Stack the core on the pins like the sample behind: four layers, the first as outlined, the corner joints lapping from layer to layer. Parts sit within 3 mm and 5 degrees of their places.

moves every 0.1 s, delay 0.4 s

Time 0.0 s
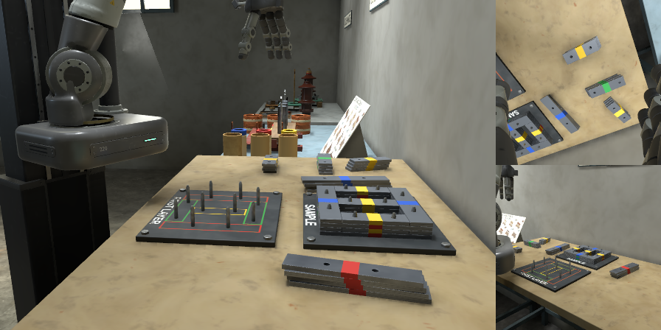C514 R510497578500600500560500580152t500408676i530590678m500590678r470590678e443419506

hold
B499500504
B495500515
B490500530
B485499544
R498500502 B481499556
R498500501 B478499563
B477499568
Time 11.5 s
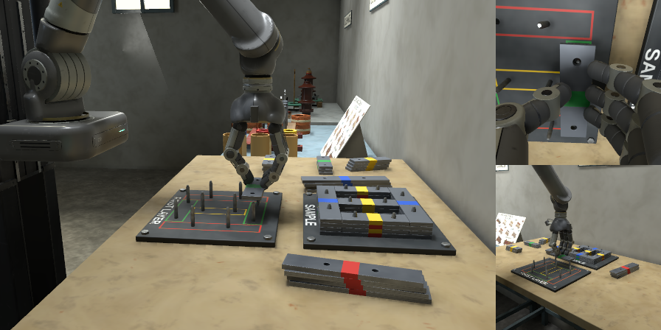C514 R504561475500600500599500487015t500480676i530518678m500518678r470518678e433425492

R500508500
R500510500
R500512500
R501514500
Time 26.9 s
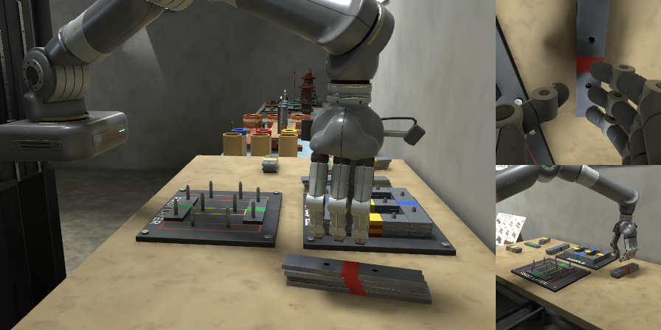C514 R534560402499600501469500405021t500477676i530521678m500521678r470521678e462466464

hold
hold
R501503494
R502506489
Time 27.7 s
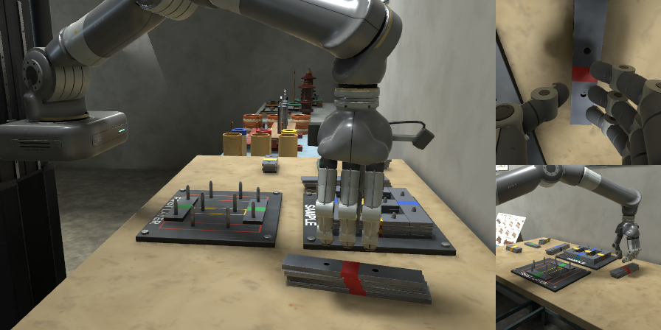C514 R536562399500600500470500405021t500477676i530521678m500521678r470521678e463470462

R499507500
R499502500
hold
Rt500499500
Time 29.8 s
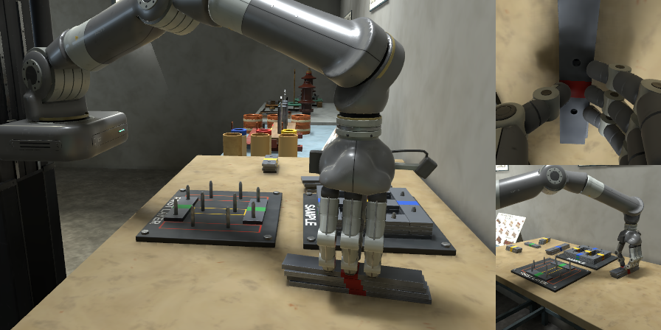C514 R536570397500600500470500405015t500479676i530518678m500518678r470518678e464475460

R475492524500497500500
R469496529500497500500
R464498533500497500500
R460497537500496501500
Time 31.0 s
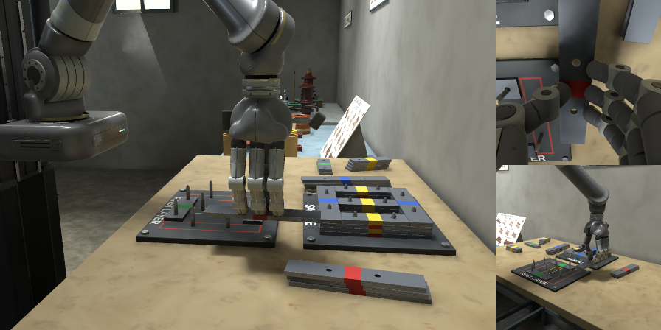C514 R499559432501600499481499402015t500479676i530518678m500518678r470518678e438429486

R485501515501498501500
R492504507
R497504502
hold
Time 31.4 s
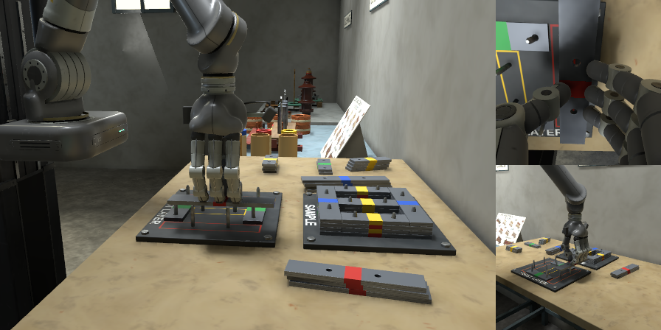C514 R483559447501600500486500401015t500479676i530518678m500518678r470517678e426421493

hold
hold
R500500500
R500502500
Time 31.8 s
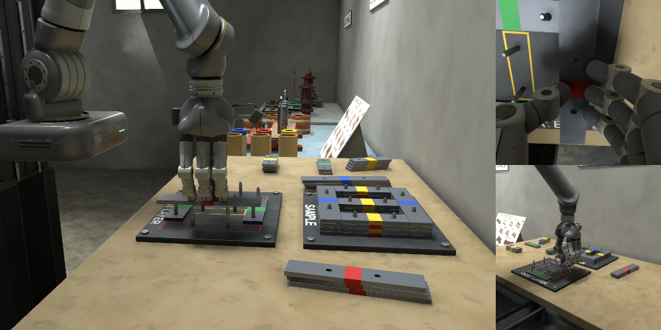C514 R480561450500600500488500401015t500479676i530518678m500518678r470517678e426421493

R499504500
R499506500
R500509501
R500511501
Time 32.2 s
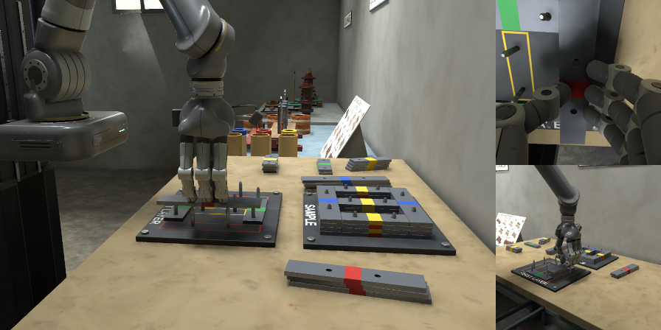C514 R480561450500600500488500401015t500479676i530518678m500518678r470517678e426421493

R500512500
R500512499e507505492
R500513499e507505492
R499512499e507505494
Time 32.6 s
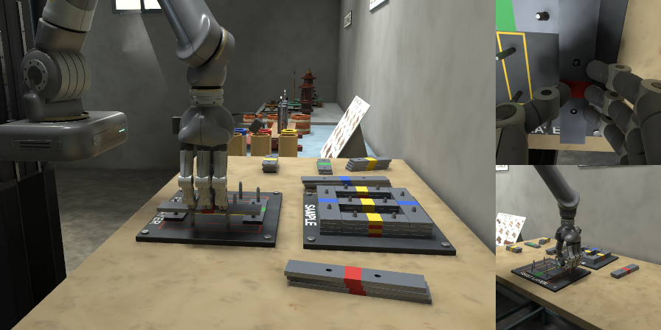C514 R480566451500600500488500401015t500479676i530518678m500518678r470518678e429423492

R499508500e505504497
R500503500e503502499
Re501501499
R500501500
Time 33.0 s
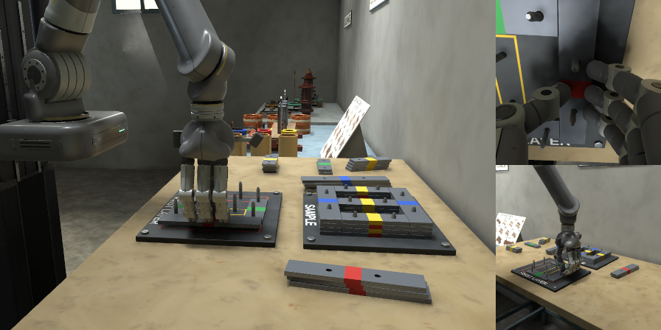C514 R480572450500600500488500401015t500479676i530517678m500517678r470517678e433425488

hold
hold
Rt500521491i500489496m500490496r500489496
Rt500512495i500495498m500496498r500495498
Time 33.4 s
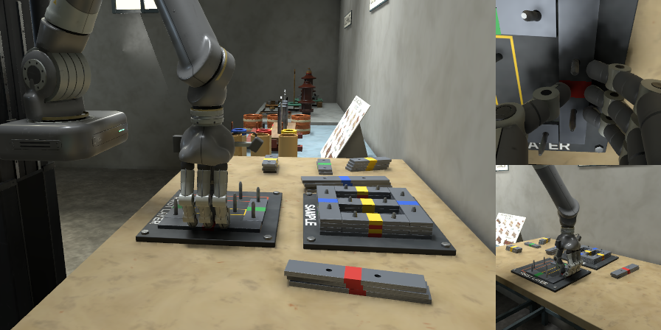C514 R480573450500600500488500401015t500479676i530517678m500517678r470517678e433425488

Rt500502498i500501499m500501499r500501499
R500499500t500498500i500503500m500503500r500504500
R500494500i500504500m500504500
R500487500t500497500
R500477500t500499500i500501500m500501500r500501500
R501471499
R504475495
R510485490500501500500
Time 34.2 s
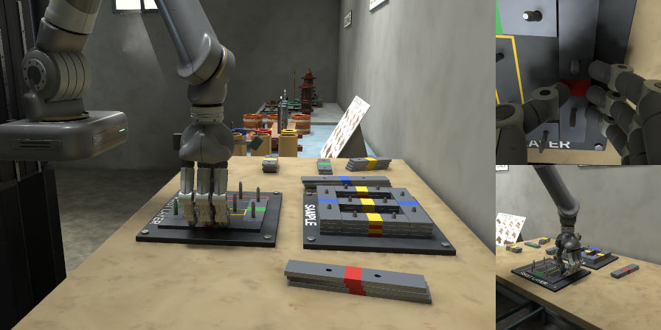C514 R480570450500600500488500401020t500477676i530521678m500521678r470521678e432424489

R520494482500502500500
R528499475500503501500
R536500467500504501500
R542500462500504500500
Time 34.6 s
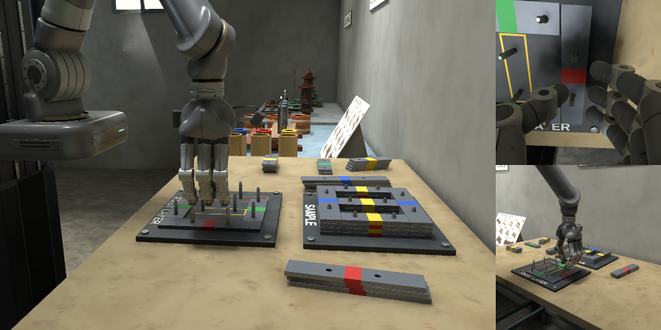C514 R482560448500600500487500401021t500477676i530521678m500521678r470521678e427421492

R543500460500504499500
R543500459499504499500
R544500460499504499500
R544500460500504499500
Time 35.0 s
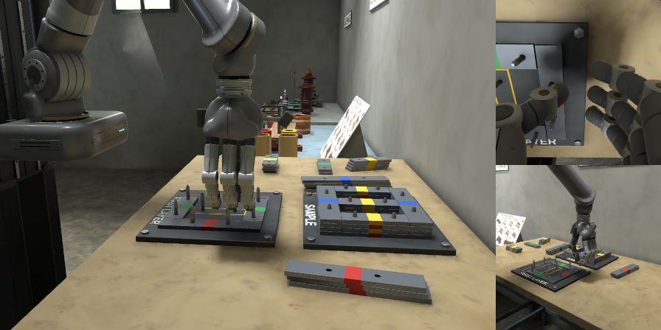C514 R497560434499600500482500402021t500477676i530521678m500521678r470521678e439430485

R541500462500504499500
R539500464499504499500
R535500468499503499500
R531501472499502499500
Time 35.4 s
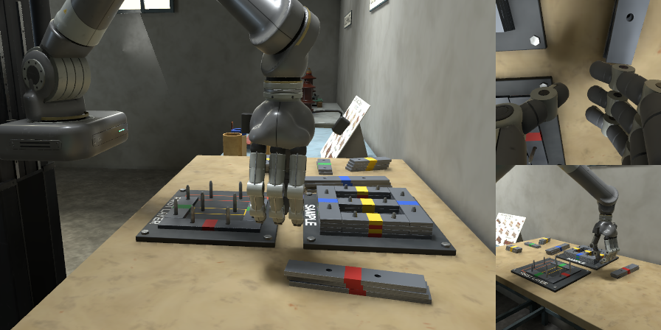C514 R517560416499600501476501403021t500477676i530521678m500521678r470521678e452445474

R523504478499502499500
R514508487
R507510494
R503510498
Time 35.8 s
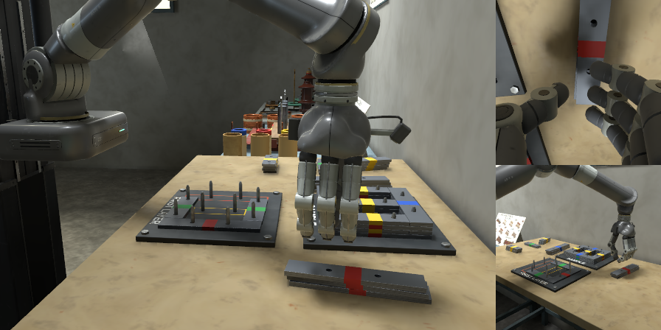C514 R532560401499600501471500404021t500477676i530521678m500521678r470521678e461464464

R501507499
R500503500
R500500500500501500500
hold
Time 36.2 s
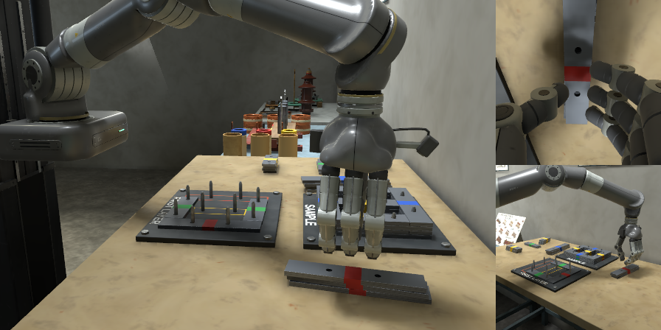C514 R536564397500600500470500405021t500477676i530521678m500521678r470521678e464473461

hold
R501503499500498500500
R502506499500496500500
R502513499
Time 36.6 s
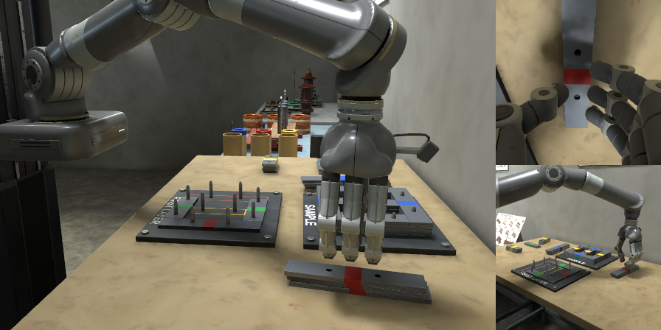C514 R536565397500600500469500405021t500477676i530521678m500521678r470521678e464473461

R501517499
R500516500
R500510500
R500505500
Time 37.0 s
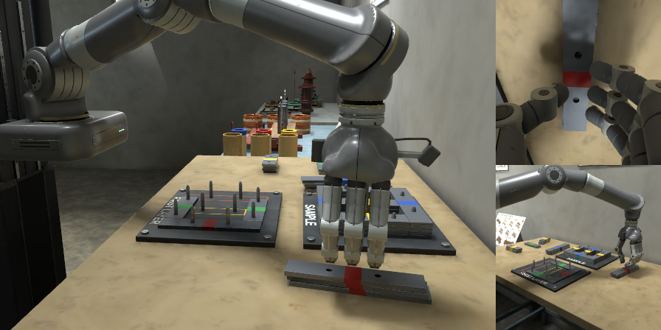C514 R537568397499600500473500404021t500477676i530521678m500521678r470521678e465476460

hold
hold
Rt500505500i500495500m500495500r500495500
hold
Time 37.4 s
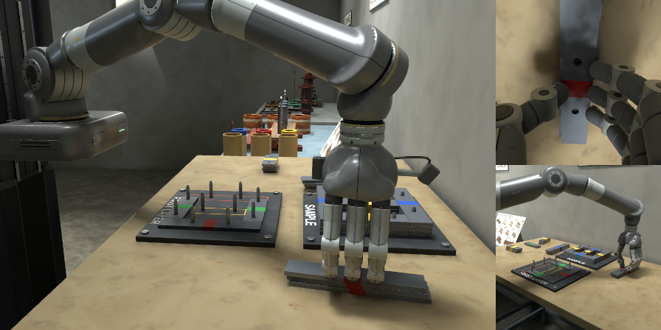C514 R537572397500600500473500404021t500477676i530521678m500521678r470521678e465478460

hold
R500502501500499500500t500501500i500495500m500499500r500498500
Rt500504498i500498499m500498499r500497499
R500503501500500500500t500512495i500494497m500494497r500494497
Rt500520492i500490496m500490496r500490496
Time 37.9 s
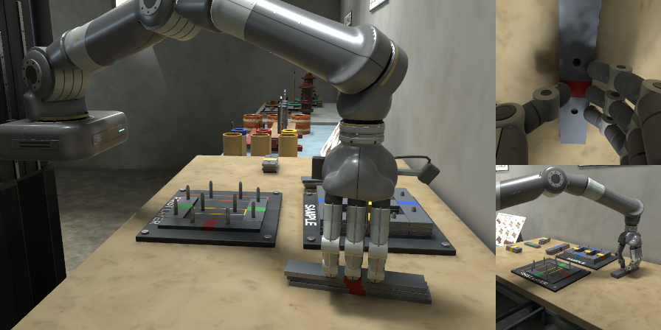C514 R537572397500600500473500404016t500479676i530518678m500518678r470518678e465478459

Rt500522491i500488496m500488496r500488496
R500502501i500488496m500488496r500488496
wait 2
R500496501
R500488501
R499474502
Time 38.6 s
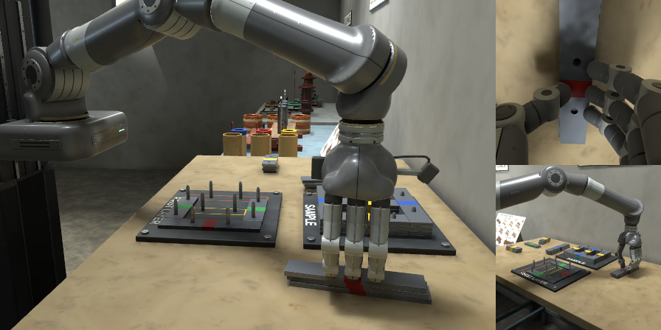C514 R537572397500600500473500404015t500479676i530518678m500518678r470518678e465477460

R497465506
R492469515
R487481525500499500500
R482490535500498500500
R477495542500498500500e483457524
